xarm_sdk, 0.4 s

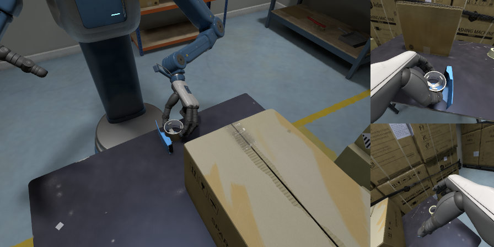R 655 -289 1208, 63 51 -59, 65 -75 4, 136, tips 21 -15 175, 30 148 177, 6 149 178, -18 150 173, -40 147 146. L 570 120 798, 31 -55 -77, -88 -47 -3, 74, tips 24 -19 176, 34 -114 178, 9 -114 178, -15 -61 79, -32 -60 72. Camera 1172 -101 1521, -61 28 -74, 43 91 -1
right.set_servo_cartesian([654.5, -289.2, 1208.1, 176.3, -54.1, 43.9])
right.set_gripper_position(850)
right.move_thumb(21.2, -15.5, 175.3)
right.move_index(29.9, 148.4, 177.0)
right.move_middle(5.6, 149.1, 178.0)
right.move_ring(-17.8, 149.7, 172.7)
right.move_little(-39.9, 147.0, 145.9)
left.set_servo_cartesian([569.9, 120.3, 797.5, -178.0, -39.2, -63.4])
left.set_gripper_position(461)
left.move_thumb(23.8, -18.6, 176.4)
left.move_index(34.1, -114.0, 177.9)
left.move_middle(9.1, -113.8, 177.8)
left.move_ring(-14.7, -60.7, 79.4)
left.move_little(-31.6, -59.6, 72.0)

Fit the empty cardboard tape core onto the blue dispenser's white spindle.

right.set_servo_cartesian([654.6, -289.3, 1207.7, 176.4, -54.1, 43.9])
left.set_servo_cartesian([569.9, 120.9, 792.7, -177.9, -39.3, -63.4])
left.set_gripper_position(373)
left.move_thumb(24.1, -26.6, 176.4)
left.move_index(34.0, -110.0, 177.9)
left.move_middle(9.1, -109.7, 177.8)
left.move_ring(-15.0, -61.0, 79.0)
left.move_little(-30.6, -59.0, 72.5)
